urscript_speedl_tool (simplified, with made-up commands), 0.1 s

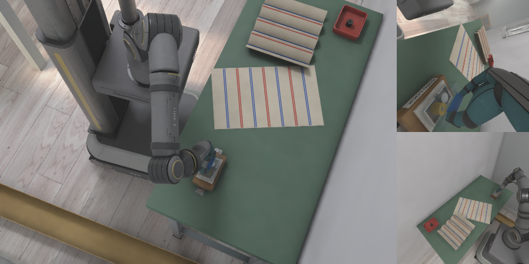R 42 1074 320, 37 91 -17, 41 1 91, 20, tips 13 17 105, 12 61 105, 5 37 53. Base. Camera 1150, 1 94 35, 100 -1 0

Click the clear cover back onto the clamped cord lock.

speedl(in_tool([0.018, 0.006, 0.027, 0.00, 0.00, 0.00]), a=5)
rq_move(241)
set_thumb([0.000, 0.000, 0.000])
set_index([0.000, 0.000, 0.000])
set_middle([0.000, 0.000, 0.000])
set_base([0.000, 0.000, 0.00])
